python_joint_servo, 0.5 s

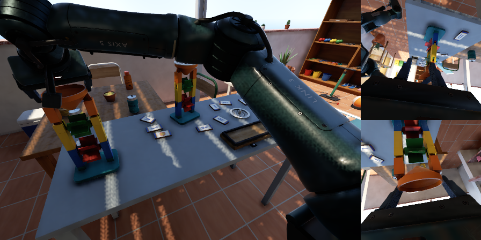R joints 114 3 -89 78 -106 75 -116, 559 99 284, 66 19 -73, -27 96 0, 98. L joints 73 55 -38 80 -62 104 126, 481 280 260, 1 -73 -68, 100 2 0, 44. Torso joints 335. Base. Head -23 34. Camera 111 -35 441, 76 -32 -56, -39 -92 0
right.servo_j([1.982, 0.054, -1.560, 1.367, -1.842, 1.315, -2.026])
right.gripper.move(0.098)
left.servo_j([1.283, 0.965, -0.658, 1.404, -1.086, 1.807, 2.205])
left.gripper.move(0.044)
torso.move(0.335)
base.move(0.000, 0.000, 0.000)
head.move(-0.401, 0.598)

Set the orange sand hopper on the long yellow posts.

right.servo_j([1.971, 0.057, -1.569, 1.383, -1.855, 1.308, -2.009])
right.gripper.move(0.088)
